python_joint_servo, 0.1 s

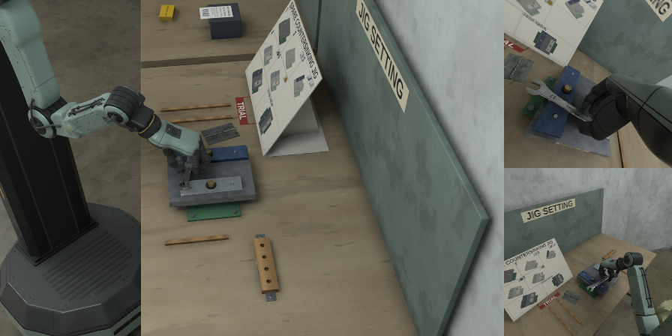R joints -10 0 126 20 -90 -24, 501 168 80, 5 5 -100, 75 65 7, 27, tips 19 33 148, 31 80 150, 8 80 150, -14 48 79. Torso joints 660. Base. Camera 1446 -551 1223, -50 51 -70, 71 70 0
arm.servo_j([-0.183, 0.004, 2.206, 0.345, -1.572, -0.415])
arm.gripper.move(0.027)
arm.move_thumb(0.019, 0.033, 0.148)
arm.move_index(0.031, 0.080, 0.150)
arm.move_middle(0.008, 0.080, 0.150)
arm.move_ring(-0.014, 0.048, 0.079)
torso.move(0.660)
base.move(0.000, 0.000, 0.000)

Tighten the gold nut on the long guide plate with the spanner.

arm.servo_j([-0.186, -0.011, 2.196, 0.337, -1.545, -0.414])
arm.gripper.move(0.024)
arm.move_thumb(0.019, 0.034, 0.148)
arm.move_index(0.031, 0.079, 0.150)
arm.move_middle(0.008, 0.079, 0.150)
arm.move_ring(-0.014, 0.048, 0.080)
